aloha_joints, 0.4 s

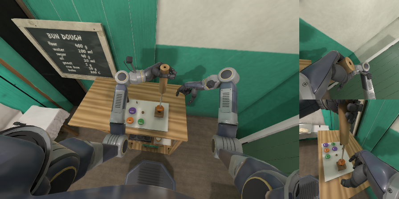R joints 22 40 -19 79 57 -102 -27, 503 -130 276, -32 27 -91, 65 76 0, 44, tips 15 6 124, 15 87 126, 6 44 74, -10 40 66, -21 39 59. L joints -14 28 14 89 77 -73 24, 507 -44 447, -30 -95 1, -95 30 -6, 3, tips 15 -32 124, 20 -50 125, 4 -52 123, -12 -48 122, -29 -57 109. Torso joints 710. Base. Head 8 54. Camera 107 10 781, 58 8 -81, 14 -99 0
[-0.245, 0.486, 0.250, 1.556, 1.346, -1.279, 0.417, 0.04, 0.015, -0.032, 0.124, 0.020, -0.050, 0.125, 0.004, -0.052, 0.123, -0.012, -0.048, 0.122, -0.029, -0.057, 0.109, 0.380, 0.699, -0.334, 1.375, 1.003, -1.787, -0.467, 0.46, 0.015, 0.006, 0.124, 0.015, 0.087, 0.126, 0.006, 0.044, 0.074, -0.010, 0.040, 0.066, -0.021, 0.039, 0.059, 0.710, 0.000, 0.000, 0.000, 0.141, 0.942]

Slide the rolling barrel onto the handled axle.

[-0.248, 0.464, 0.253, 1.552, 1.357, -1.275, 0.389, 0.00, 0.016, -0.046, 0.120, 0.020, -0.041, 0.122, 0.004, -0.052, 0.124, -0.012, -0.047, 0.122, -0.030, -0.056, 0.109, 0.380, 0.699, -0.334, 1.375, 1.003, -1.787, -0.467, 0.47, 0.015, 0.006, 0.124, 0.016, 0.088, 0.126, 0.006, 0.044, 0.073, -0.010, 0.040, 0.066, -0.021, 0.040, 0.059, 0.710, 0.000, 0.000, 0.000, 0.141, 0.943]
